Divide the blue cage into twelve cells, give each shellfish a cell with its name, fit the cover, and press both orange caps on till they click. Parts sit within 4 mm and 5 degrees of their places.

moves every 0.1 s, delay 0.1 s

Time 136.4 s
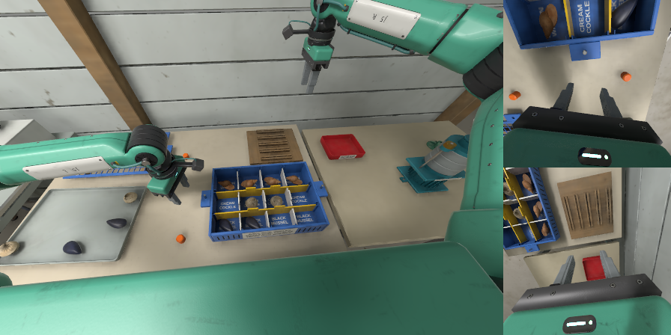C551 R546574399500600500489500599050e610528331 L435621319500600501484501401052e352562286

L440502482499497501500
L441502482500497501500
L440502483500497501500
L440502483500497500500
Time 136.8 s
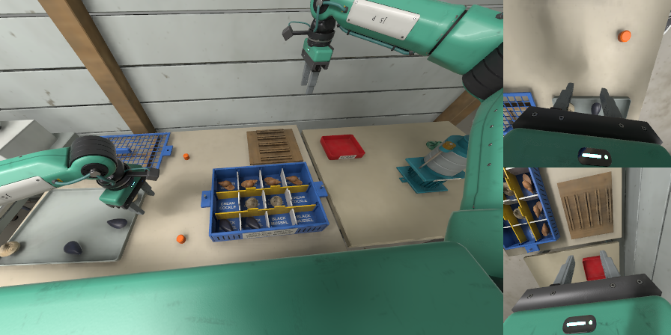C551 R546574399500600500489500599050e610528332 L408622311500600500489500401052e340560254

L442504483500497500500
L449508485
L460513488500499501500
L477518493
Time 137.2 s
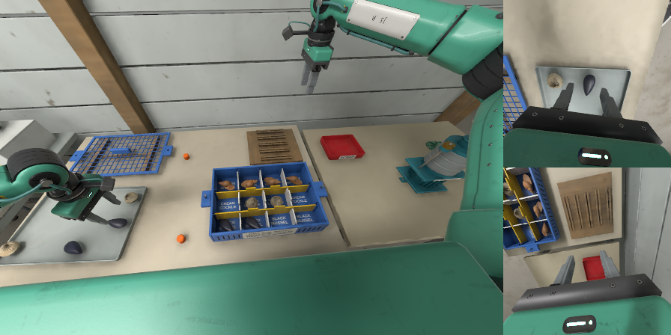C551 R546574399500600500489500599050e610528332 L389625306500600500491501400052e338557229

L492521497
L499517500
L501510500500499500500
L501504499
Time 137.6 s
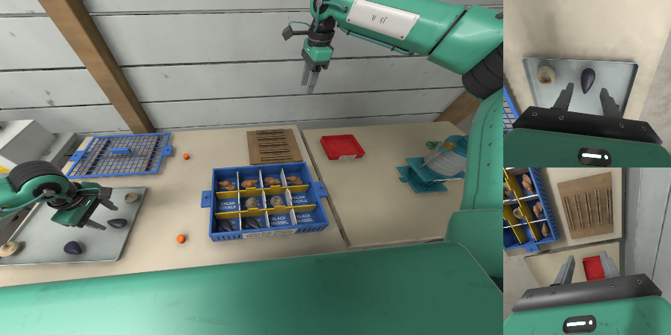C551 R546574399500600500489500599050e610528332 L387632305500600500492500400052e338557228

hold
hold
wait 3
L502500500
hold
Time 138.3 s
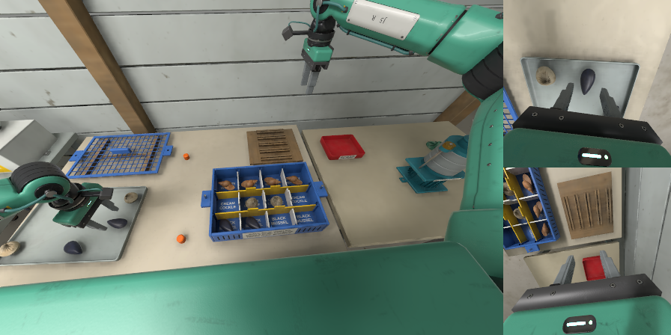C551 R546574399500600500489500599050e610528332 L388632305500600500492500400052e338557229

hold
hold
L500509499500501500500
L500518499
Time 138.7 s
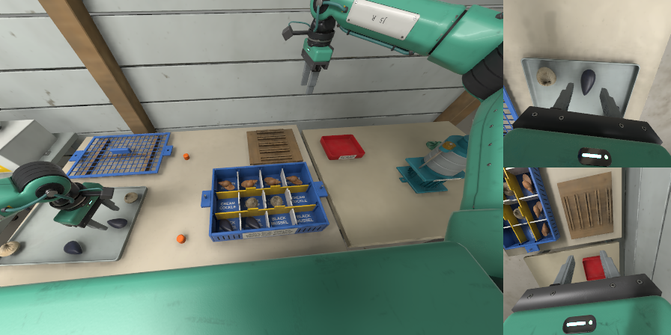C551 R546574399500600500489500599050e610528332 L388634305500600500491500400052e338558229

L500524499500501500500
L501525499
L500519499
L500511499
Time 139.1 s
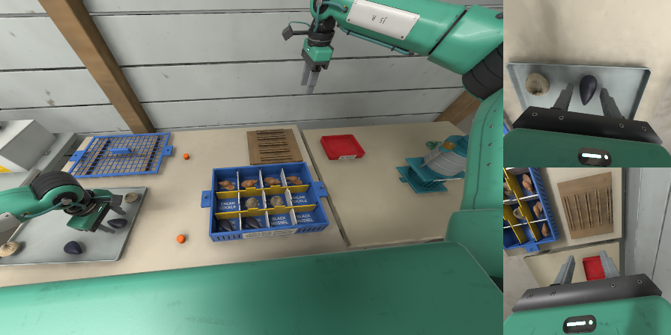C551 R546574399500600500489500599050e610528332 L388644305500600500490500400052e338559232

hold
hold
L500501499500500500477
hold
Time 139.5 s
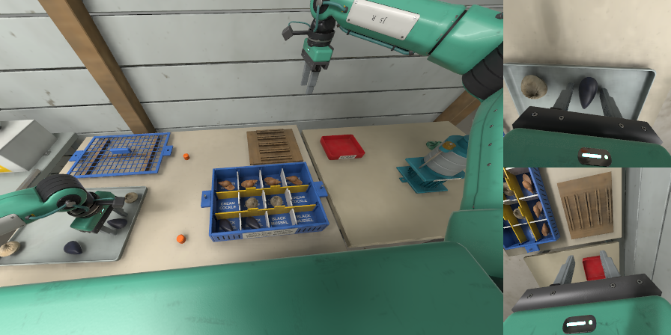C551 R546574399500600500489500599050e610528332 L388645305500600500490500400040e338559232

hold
hold
hold
L501500499500500501494
hold
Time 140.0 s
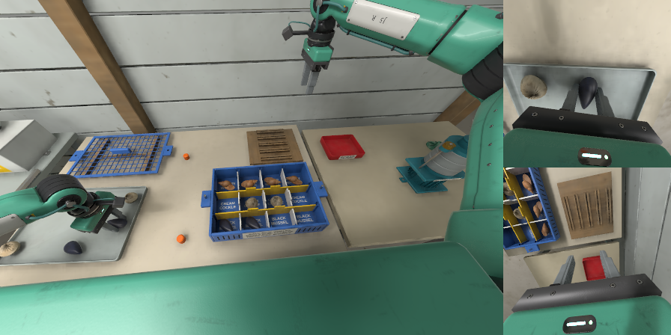C551 R546574399500600500489500599050e610528332 L388644305500600500491500400032e338559233

L500500500500500500500
hold
hold
L501492499
